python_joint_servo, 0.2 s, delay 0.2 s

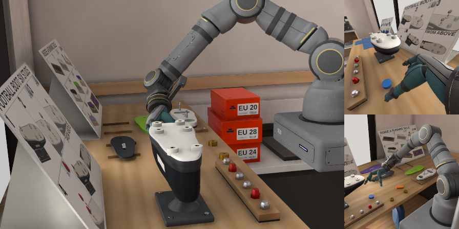R joints 28 50 21 90 51 62 -65, 495 88 61, -45 62 -64, 81 59 0, 60, tips 13 -10 103, 13 89 104, 5 37 64. Torso joints 505. Base. Camera 667 1180 396, -15 -96 -23, -99 16 -3
arm.servo_j([0.494, 0.868, 0.364, 1.573, 0.889, 1.077, -1.134])
arm.gripper.move(0.060)
arm.move_thumb(0.013, -0.010, 0.103)
arm.move_index(0.013, 0.089, 0.104)
arm.move_middle(0.005, 0.037, 0.064)
torso.move(0.505)
base.move(0.000, 0.000, 0.000)

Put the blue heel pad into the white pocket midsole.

arm.servo_j([0.468, 0.876, 0.344, 1.616, 0.931, 1.044, -1.188])
arm.gripper.move(0.043)
arm.move_thumb(0.013, 0.002, 0.104)
arm.move_index(0.013, 0.075, 0.105)
arm.move_middle(0.005, 0.036, 0.063)
torso.move(0.506)
